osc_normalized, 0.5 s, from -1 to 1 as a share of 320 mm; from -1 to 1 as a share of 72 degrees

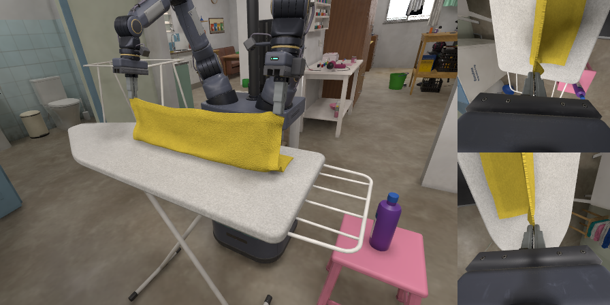R 520 -211 1048, 23 0 -97, 97 0 23, 3. L 524 348 1054, 23 0 -97, -97 0 -23, 2. Camera 1046 554 1228, -73 -51 -46, -54 84 -7

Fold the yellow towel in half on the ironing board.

[0.233, 0.001, -0.215, -0.001, -0.056, 0.001, 1.00, 0.248, 0.001, -0.229, 0.003, -0.055, 0.000, 1.00]
